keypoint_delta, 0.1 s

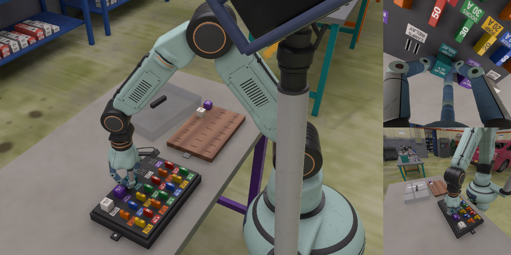R -195 847 815, 1 100 0, -51 1 -86, 13, tips 0 -30 145, 5 5 145, -4 6 144. Base. Camera 904, 0 62 79, 100 0 0

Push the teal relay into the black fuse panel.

R499512500515500522487500474t500539477i462475453m537475453 B500500500
